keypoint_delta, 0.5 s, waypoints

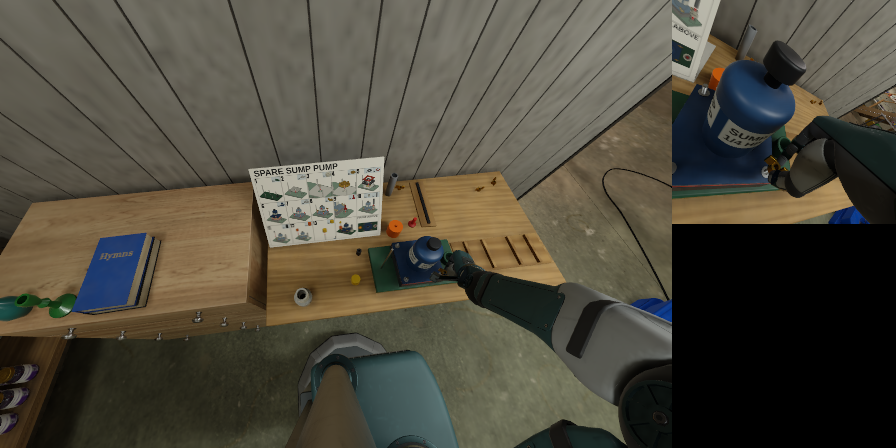R 344 684 195, -2 100 -5, 46 5 89, 3, tips 16 34 124, 16 59 125, 7 45 63. Base. Head 83 62. Camera 1635, 0 88 47, 100 0 0

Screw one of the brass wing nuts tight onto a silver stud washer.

R500509500502501504498501496t500505499i501494498m500500500 B500500500
